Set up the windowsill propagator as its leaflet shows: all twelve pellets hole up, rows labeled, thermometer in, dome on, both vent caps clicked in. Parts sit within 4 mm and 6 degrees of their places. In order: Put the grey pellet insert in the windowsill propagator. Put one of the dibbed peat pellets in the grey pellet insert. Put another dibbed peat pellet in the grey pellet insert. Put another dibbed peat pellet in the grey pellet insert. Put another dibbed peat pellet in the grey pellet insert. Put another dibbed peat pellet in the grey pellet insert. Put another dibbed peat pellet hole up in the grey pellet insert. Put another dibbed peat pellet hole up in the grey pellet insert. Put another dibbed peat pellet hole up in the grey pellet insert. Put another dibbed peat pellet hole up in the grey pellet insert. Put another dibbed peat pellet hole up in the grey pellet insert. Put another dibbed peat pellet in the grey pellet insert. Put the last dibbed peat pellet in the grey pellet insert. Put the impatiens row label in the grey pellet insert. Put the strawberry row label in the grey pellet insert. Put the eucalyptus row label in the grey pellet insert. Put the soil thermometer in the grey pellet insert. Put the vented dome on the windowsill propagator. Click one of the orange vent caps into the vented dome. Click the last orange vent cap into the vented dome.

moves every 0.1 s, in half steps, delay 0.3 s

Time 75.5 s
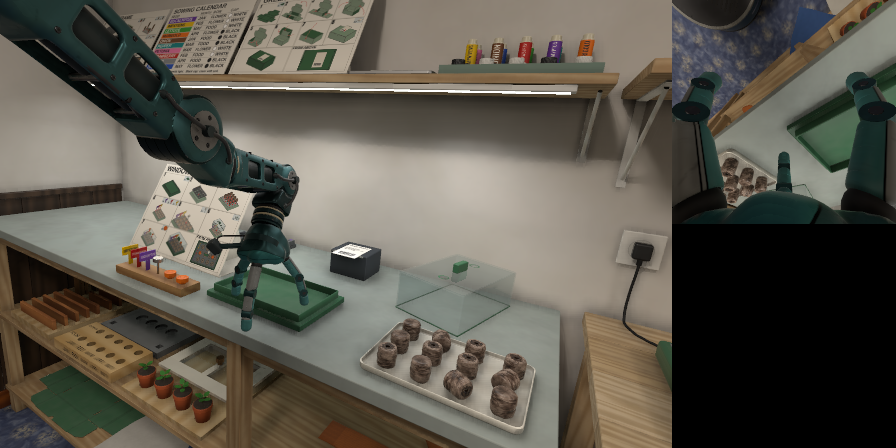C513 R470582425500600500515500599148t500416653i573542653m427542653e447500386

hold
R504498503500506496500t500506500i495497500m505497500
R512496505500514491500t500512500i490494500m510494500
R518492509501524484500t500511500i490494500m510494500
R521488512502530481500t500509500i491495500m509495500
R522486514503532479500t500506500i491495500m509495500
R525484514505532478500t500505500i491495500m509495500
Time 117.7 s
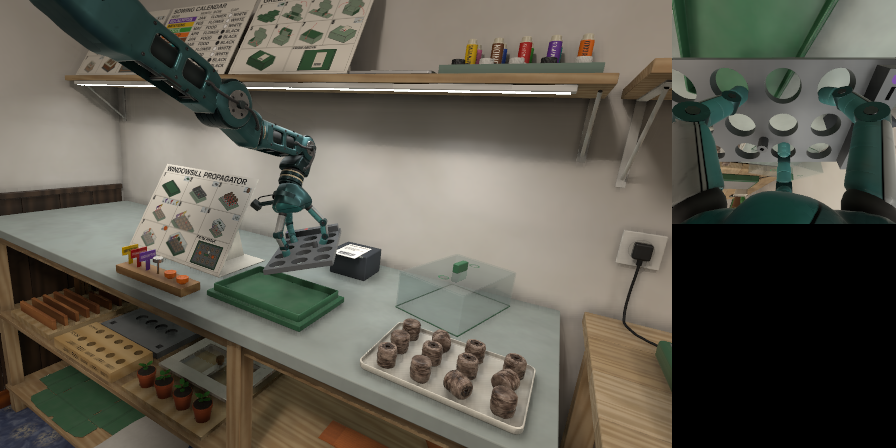C513 R482569484524597502552485584090t500446653i545526652m454527652e444489445

R481506491492464512500i473493495m527490495
R481508491492464512500i473493495m527490495
R484508497495462512500i473493495m527490495
R486512495496462510500i473493495m527490495
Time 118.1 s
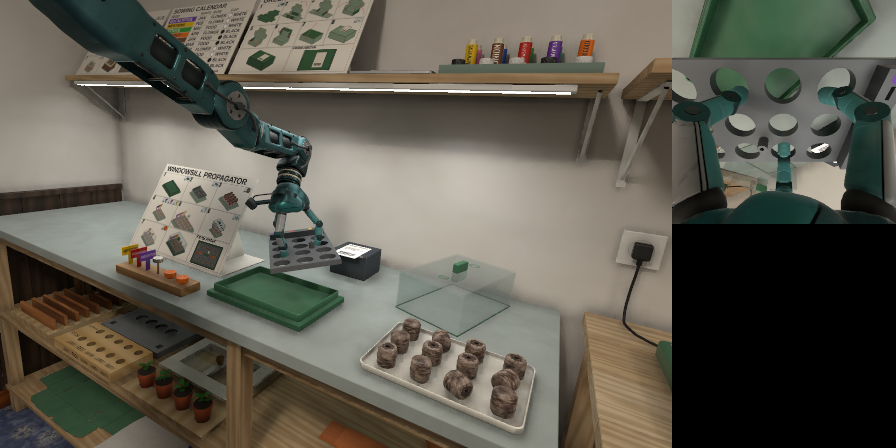C513 R478570482515599501530495595090t500446653i545526652m454527652e443489445

R487516497496462510500i473493495m527490495
R488516495498462509500i473493495m527490495
R490516496499460507500i473494495m527490495
R491520495498460506500t500510499i473494495m527491495
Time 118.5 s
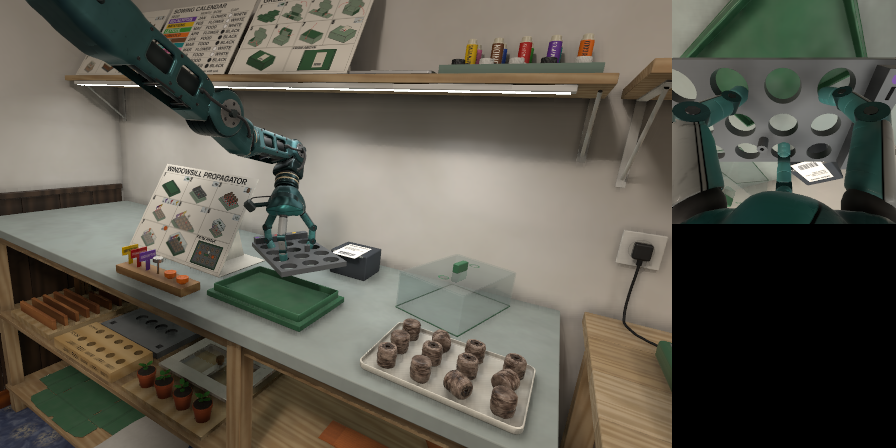C513 R474572481507600500503500600090t500446653i545526652m454527652e440493444

R493520499499462504500i472494495m527490495
R496522499500462503500i472494495m527490495
R499520499501466501500i472494495m527491495
R499514499503474500500i472494495m527491495
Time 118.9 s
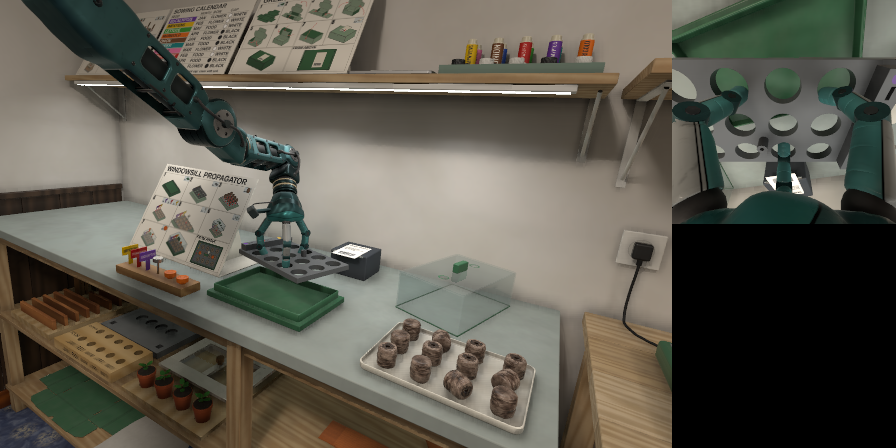C513 R472576480501600499474501597090t500446653i545526652m454527652e437498443

R499508499503484500500i472494495m527491495
Ri472494495m527491495
R500500500500498500500i472494495m527491495
Ri472494495m527491495
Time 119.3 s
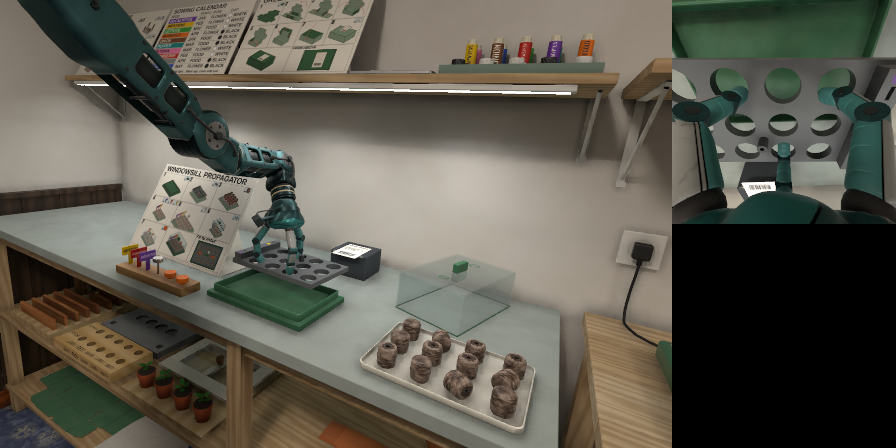C513 R471580480500600500454500589090t500446653i545526652m454527652e434504439

Ri472494495m527491495
Ri472494495m527491495
Ri472494495m527491495
Ri472494495m527491495
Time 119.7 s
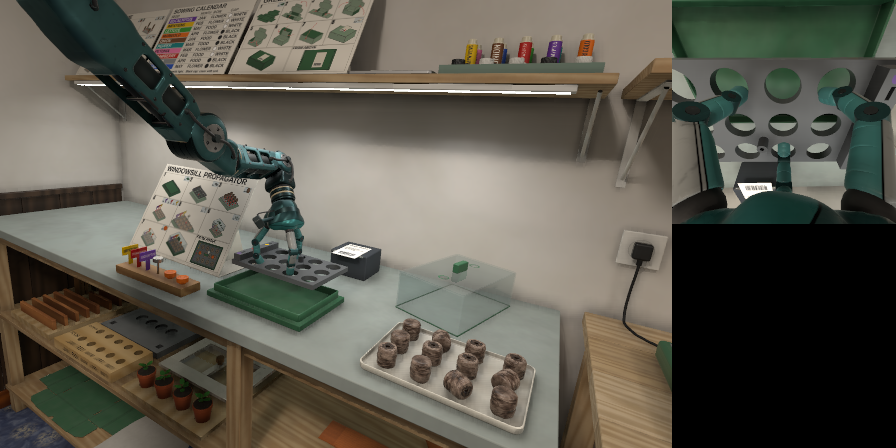C513 R471580480500600501452499588090t500446653i545526652m454527652e434505439

Rt500509499i472494495m527491495
Ri472494495m527491495
Ri472494495m527491495
R492506491i472494495m527490495
R483518477i472494495m527490495
R475526465500498500500i472494495m527491495
R474528461i472494495m527491495
R477528466i472494495m527491495
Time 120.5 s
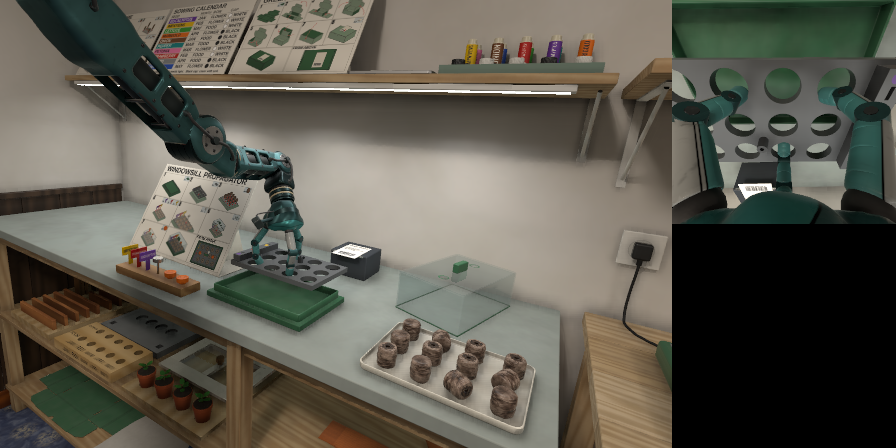C513 R471581479500600501452499588090t500446653i545526652m454527652e433506438

R482526476i472494495m527491495
R489518488i472494495m527491495
R495512493i472494495m527491495
R499508499i472494495m527491495
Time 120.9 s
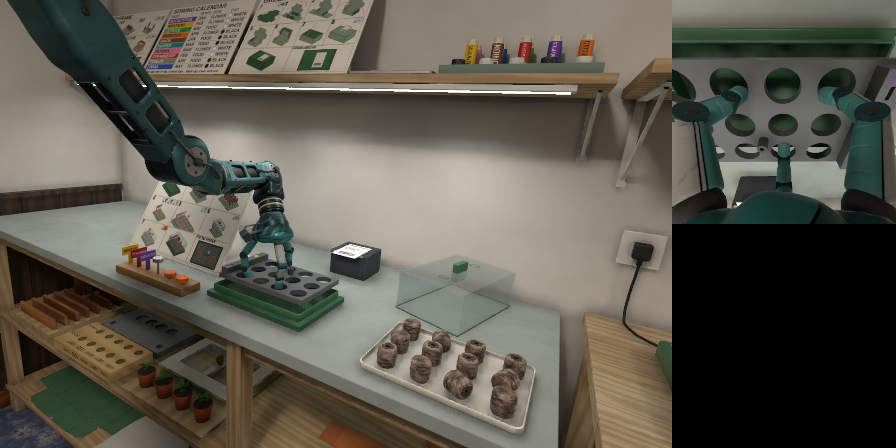C513 R466587472500600501452499587090t500446653i545526652m454527652e428515430

R500508500i472494495m527491495
R501506501i472494495m527491495
R500506500i472494495m527491495
R500504500i472494495m527491495
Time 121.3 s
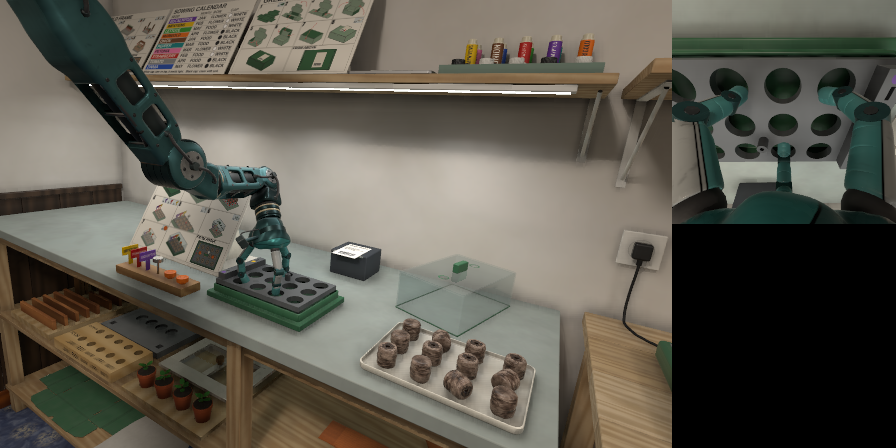C513 R464590470500600501452499588090t500446653i545526652m454527652e427517428

Ri472494495m527491495
Ri472494495m527491495
Ri472494495m527491495
Ri472494495m527491495
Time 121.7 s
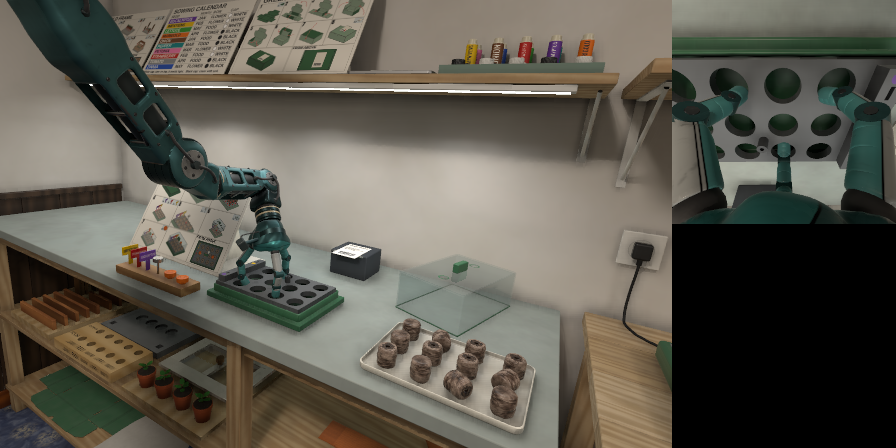C513 R465591471500600501452499588090t500446653i545526652m454527652e427517428

R501506499i472494495m527491495
R500514500i472494495m527491495
R500516500i472494495m527491495
R500514500t500508500i477491496m524490496
R500510500t500504500i489497499m511496499
Rt500499500i500500501m500500501
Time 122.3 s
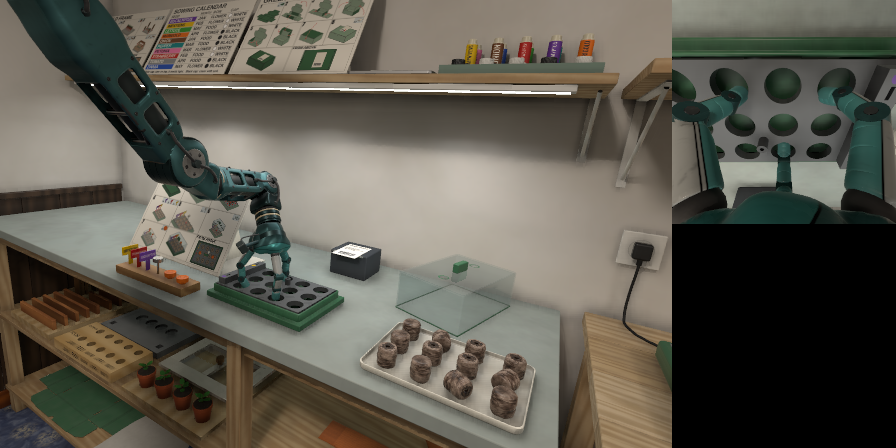C513 R465592470500600501452499588090t500446653i545526652m454527652e428516429

Rt500499500i501501500m499501500
Rt500498500i501501500m499501500
Rt500498500i502501500m499501500
Rt500496500i503502500m497502500
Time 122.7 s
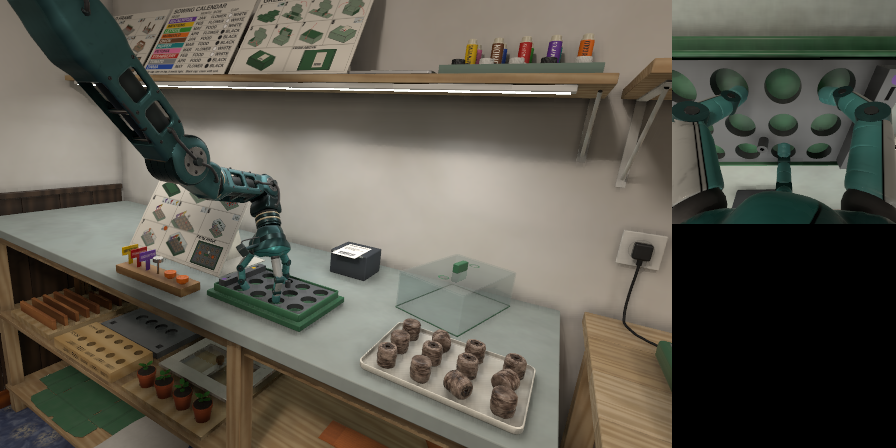C513 R465594471500600501452499587093t500445653i546527652m452527653e428515430

Rt500495500i508505500m494504500
Ri509505500m493504500
Ri509505500m494503500
hold
hold
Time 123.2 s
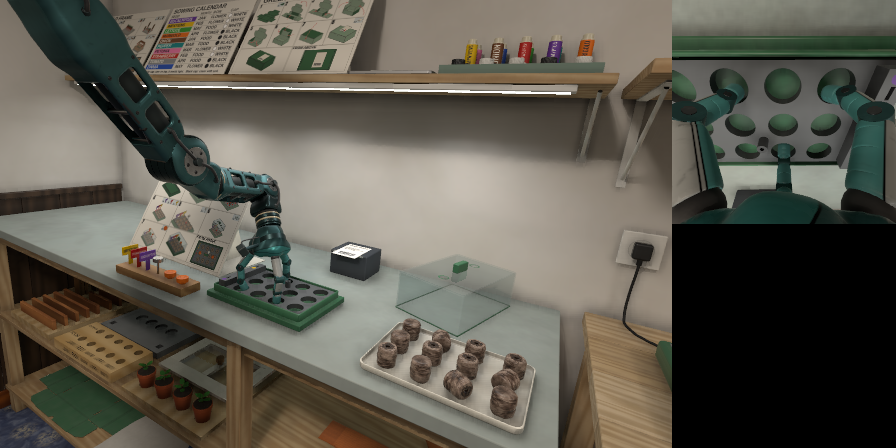C513 R465594471500600501452499588103t500440653i550529652m448530653e428515430

hold
Ri501500500
Ri499500500m500500499
Ri499499500
Rt500503500i497498501m503498500
R500500500t500510500i487493501m512493501
R500490500t500517499i478487500m521488500
R500478500t500496500i499499500m499501500
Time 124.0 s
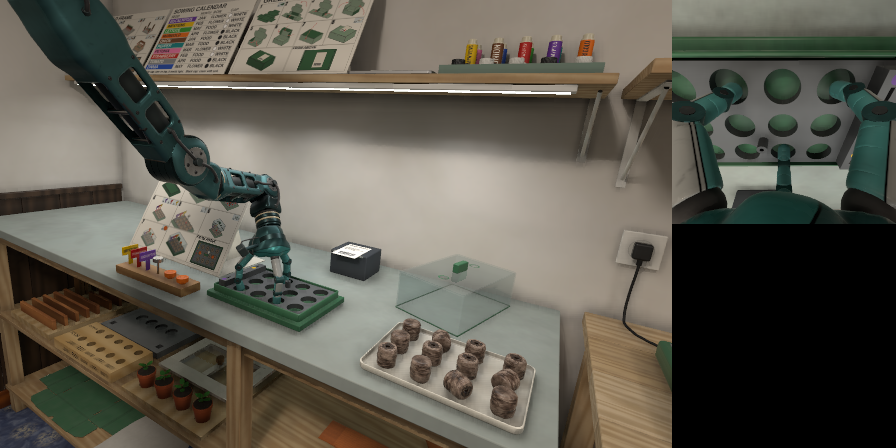C513 R465594471500600501452499588111t500438653i557533652m445532652e428515430

R500468500m493504500
R500462500t500491500i509505499m492504499
R500474500t500496499m496502499
Rt500499500i501501500m499500500
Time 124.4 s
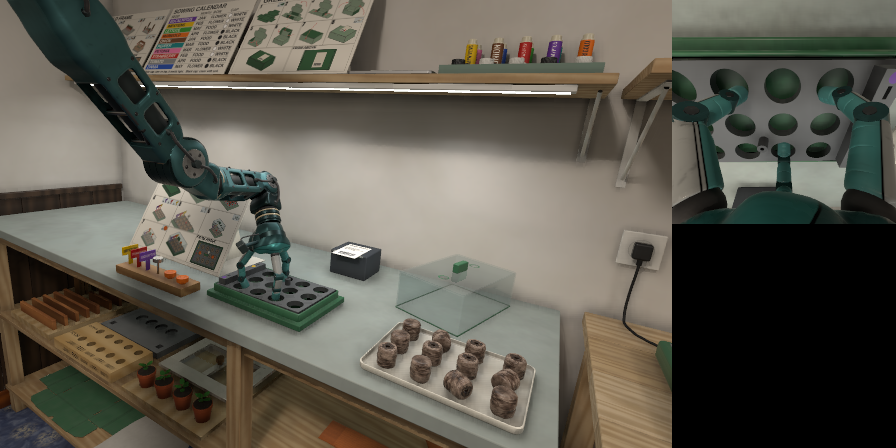C513 R464591471500600501452499588096t500443653i548527653m451528653e428516429

Rt500501500
Rt500504500m501499500
R500488503t500509500i495497500m506497500
R499472504503502500500t500512500i490494500m510494500
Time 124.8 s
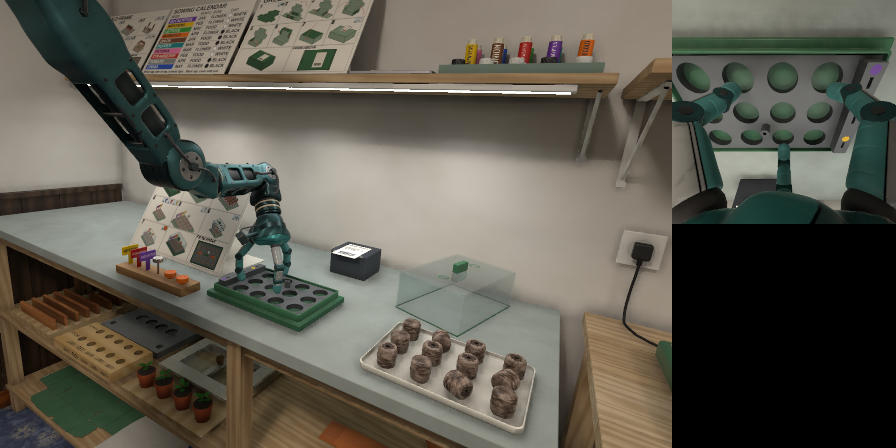C513 R464587470500600501452499588109t500437652i554531652m446531652e427517428

R497468513508510497500i490494500m511494500
R495482527515520495500i490494500m510494500
R492492539522526493500t500503500i490494500m510494500
R493494542525528493500t500505500i490494500m510494500
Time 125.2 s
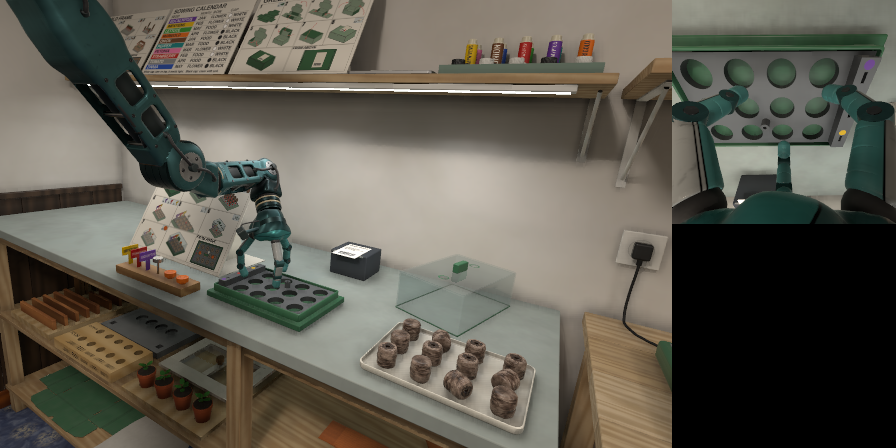C513 R464584471500600502453498588092t500447652i548527653m453527652e427518427

R493492542525530496500t500510500i489494500m510494500
R494490540525530496500t500512500i491495500m509495500
R492488539524532497500t500512500i495497500m504497500
R491490535521532497500t500505500i496498500m504498500
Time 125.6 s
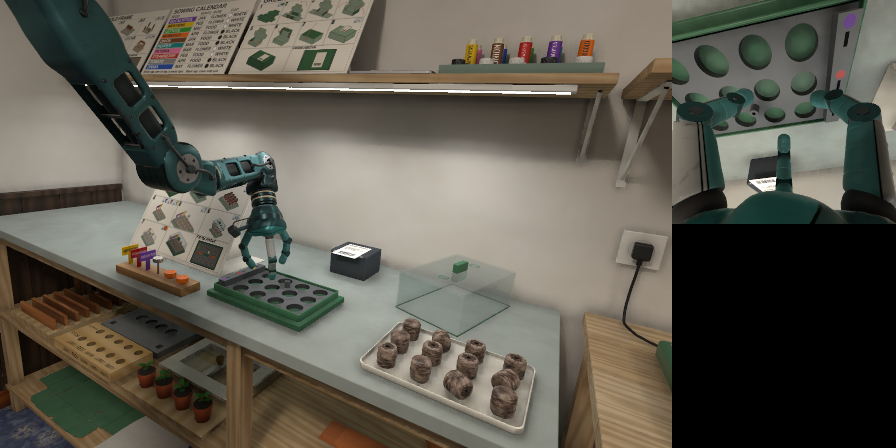C513 R463581479507598517469486594070t500453652i536521653m464521653e425518427

R491488535521534497500t500505500m502499500
R491486532523534499500t500504499i493496498m507496498
R490486529521534500500t500502500i499500500m501500500
R490484526520534502500
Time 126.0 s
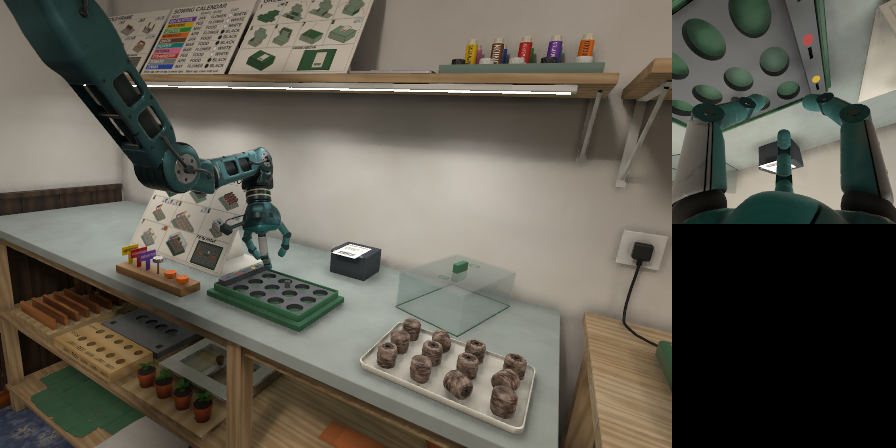C513 R462579488515594530491471595052t500465652i529517653m471517652e424519427

R490484523519534503500
R489484522517534505500
R486486519516534506500
R485484516516534506500
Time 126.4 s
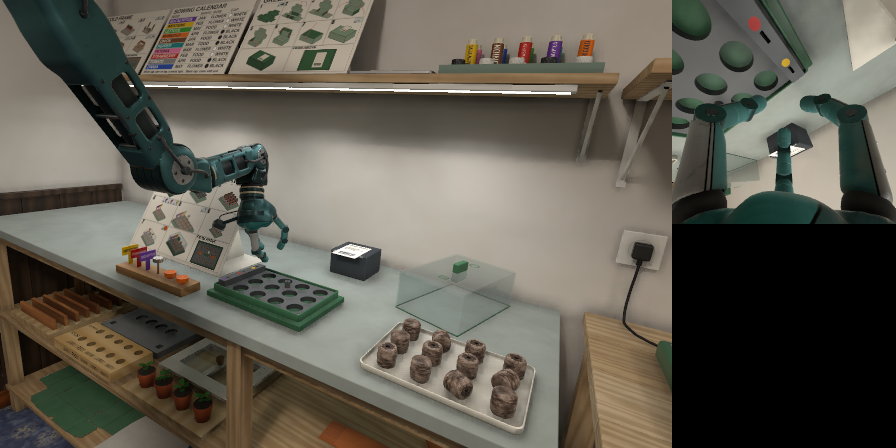C513 R460576494524589539514457589047t500467652i527515652m473516652e423519427

R484486515515536508500
R482484514513536509500
R482484511512536511500
R482486508509536511500
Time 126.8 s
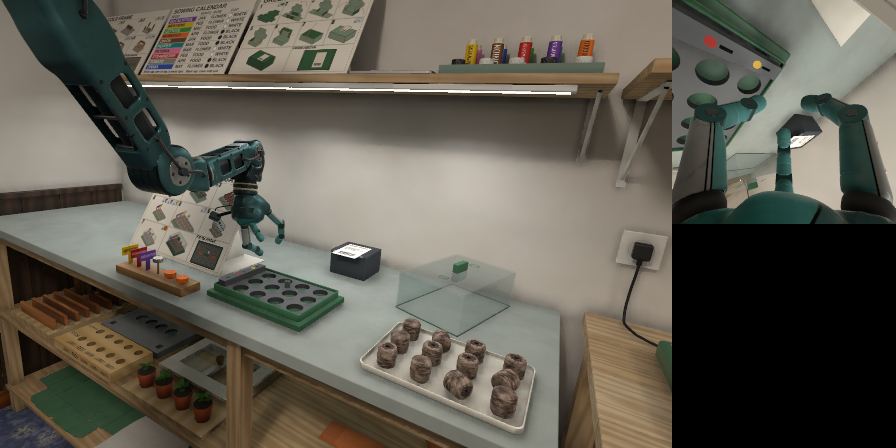C513 R457572498531585542537449577048t500467652i527516653m472516652e422520426

R479488506509536511500
R476486506508536512500
R472486502508536515500
R472486499507536517500
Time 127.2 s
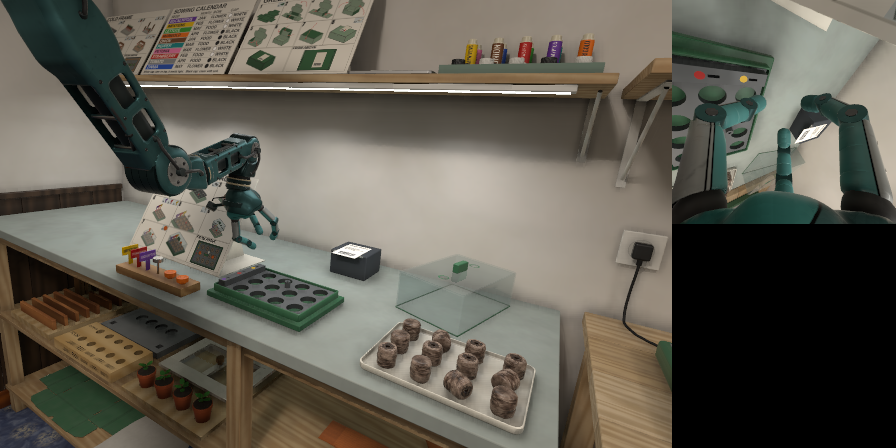C513 R454570500535585540559447560048t500467652i527516653m472516652e421520426

R470490498504534517500
R469488496501534517500
R464488495501534517500
R461488492501534520500
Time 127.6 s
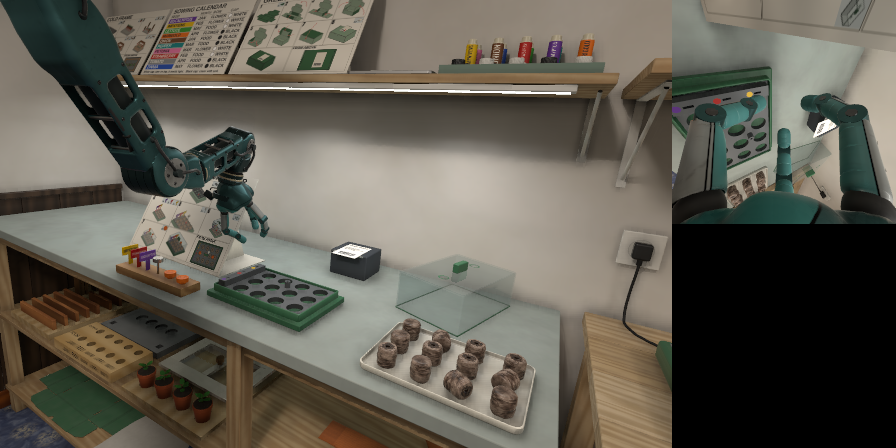C513 R448567500536587535578452540048t500467652i527516653m472516652e419521426

R458488490498534520500
R457486488497534521500
R455486487494532522500
R454486486493532523500
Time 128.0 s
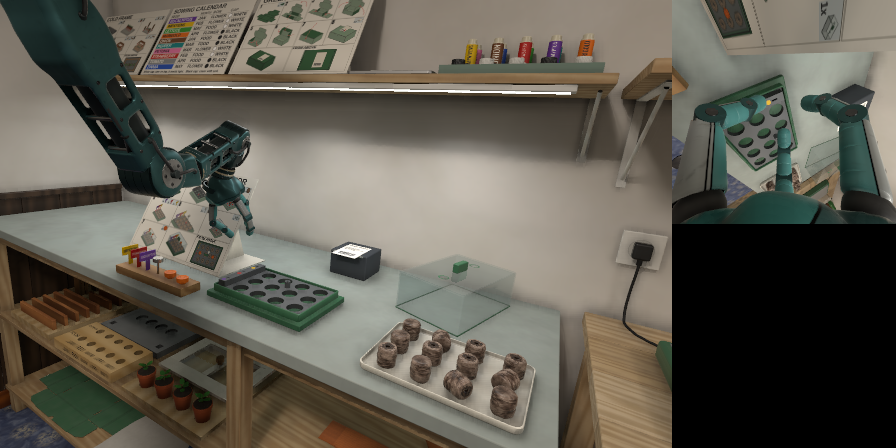C513 R440564498532591526591463519048t500467652i527516653m472516652e418521426

R451486483492530525500
R448484483490530526500
R446482482489528525500
R446480479487526523500
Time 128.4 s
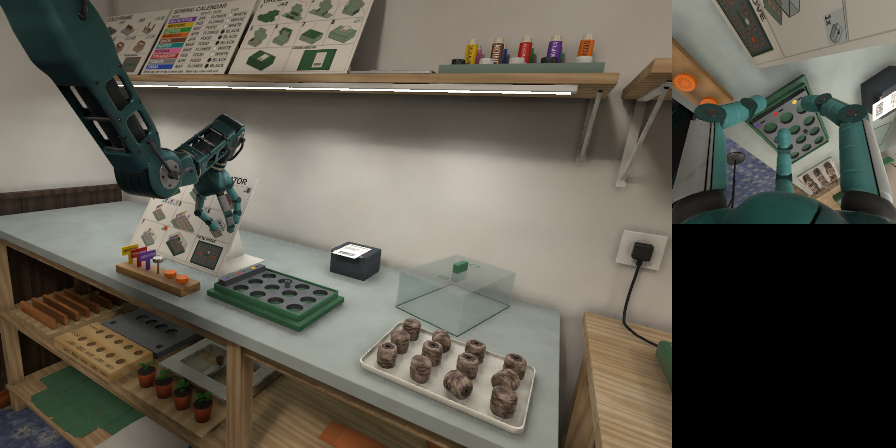C513 R430562495522596516597478497048t500467652i527516653m472516652e417522425

R450482477486522522500
R459484483488518519500
R474490490492512512500
R488496495498506506500
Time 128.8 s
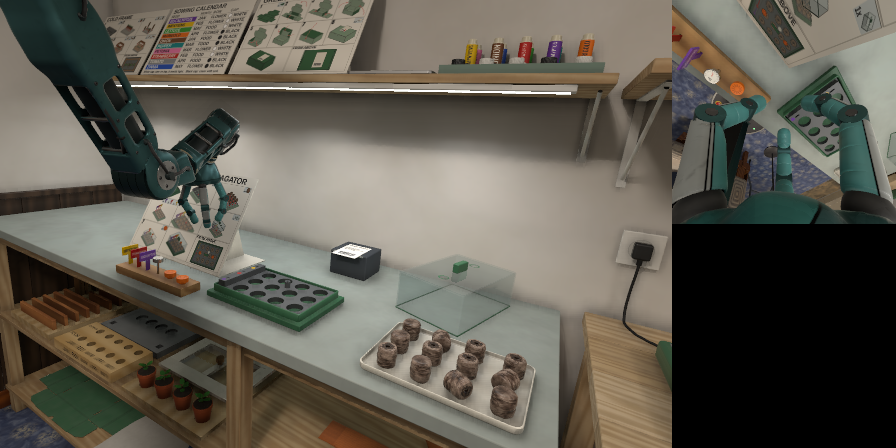C513 R419558491507600505598494479048t500467652i527516653m472516652e415522425

hold
hold
hold
E508500
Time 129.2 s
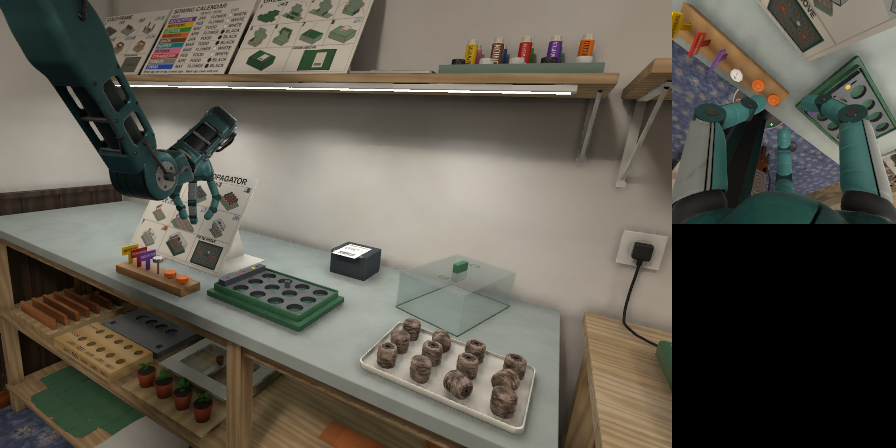C513 R414556489500600500596500472048t500467652i527516653m472516652e415522425

E527500
E557501
E589502
E619502
E642503
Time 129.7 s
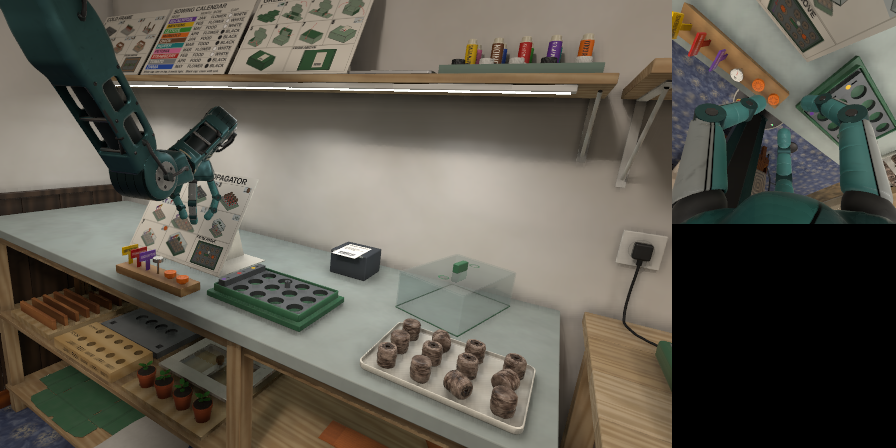C513 R414556489500600500596500472048t500467652i527516653m472516652e415522424

E658503
E663503
E659503
E645502
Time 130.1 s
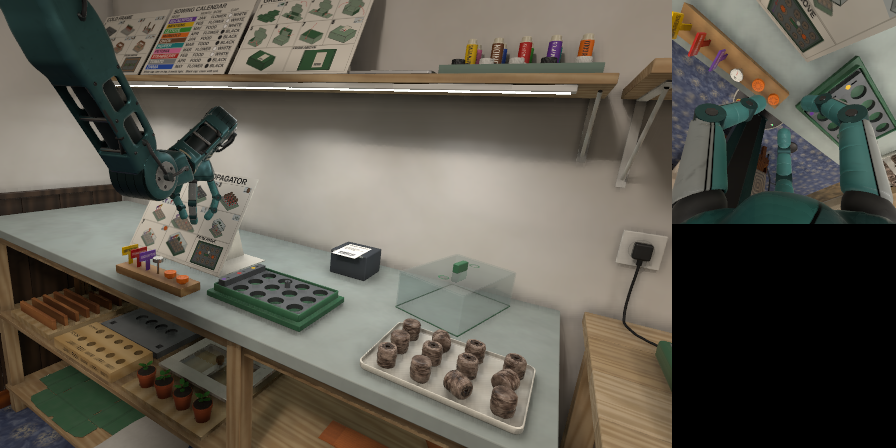C513 R414556489500600500596500472048t500467652i527516653m472516652e415522424

E623502
E593502
E559501
hold
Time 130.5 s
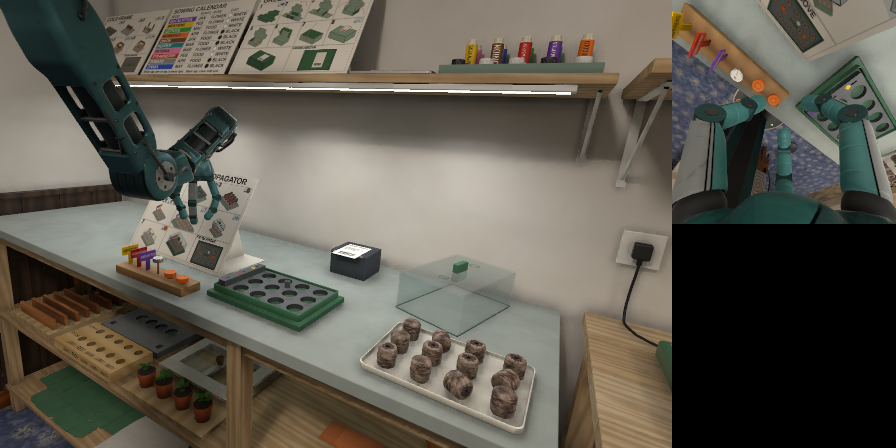C513 R414556489500600500596500472048t500467652i527516653m472516652e415522424

hold
hold
hold
hold
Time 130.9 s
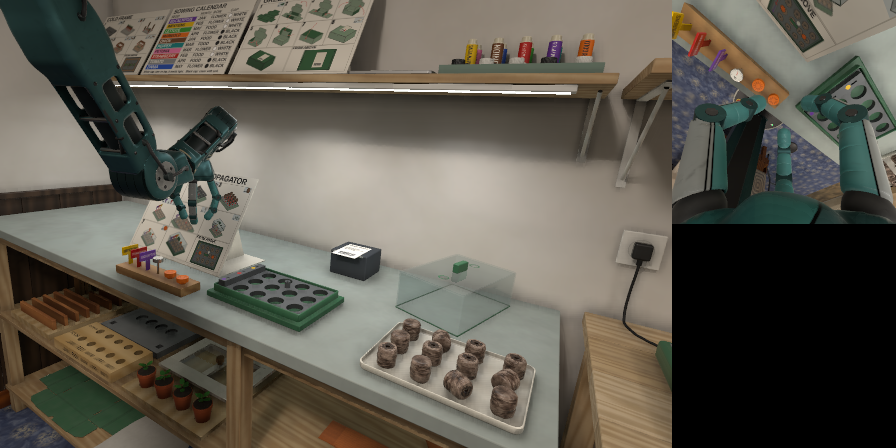C513 R414556489500600500596500472048t500467652i527516653m472516652e415522424

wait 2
B500500497
B500500490
B500500480
B500500470
R503500499 B500500461
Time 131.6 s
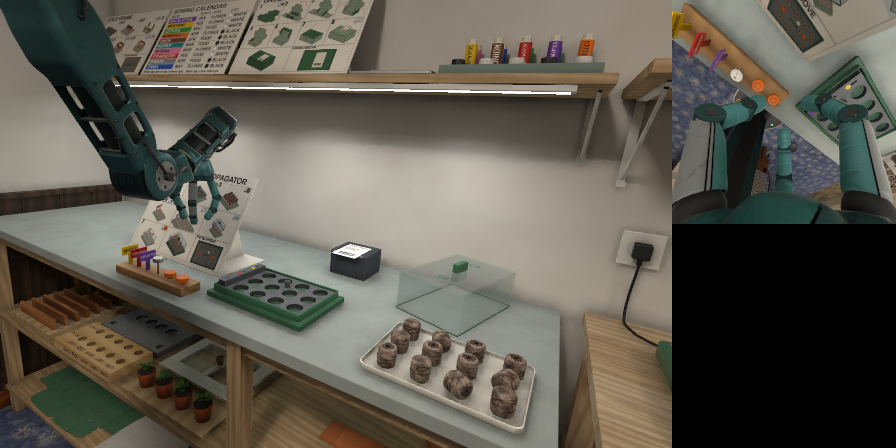C513 R414556489500600500596500472048t500467652i527516653m472516652e415522424

B500500453
B500500446
B500500439
R503498499 B500500433
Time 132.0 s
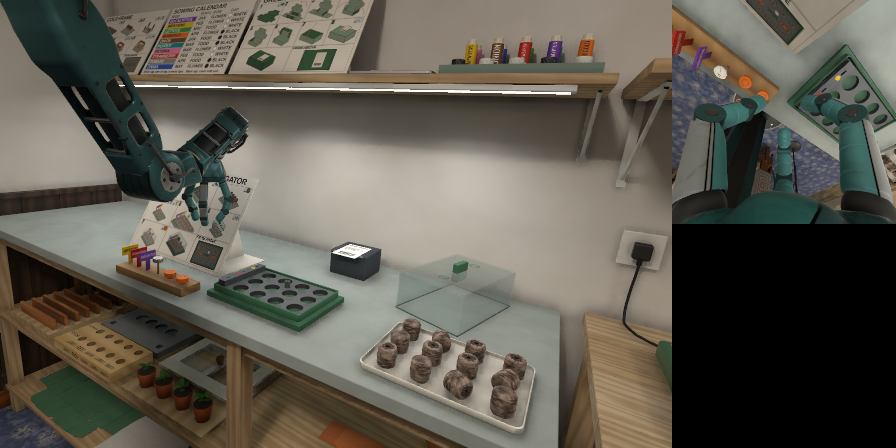C513 R424556487500600500594500465048t500467652i527516653m472516652e420522423

B500500427
B500500423
B500500418
R500500500500502500500 B500500415
